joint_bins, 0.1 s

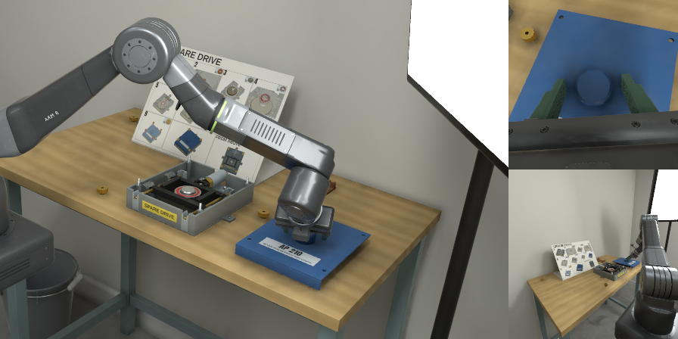R joints 65 63 47 48 72 79, 452 -572 53, 67 24 -71, 34 -94 0, 70. Torso joints 467. Base. Camera -645 -1076 716, 79 46 -41, 54 -84 9

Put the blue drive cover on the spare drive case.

128 128 128 128 128 128 162 128 128 128 128
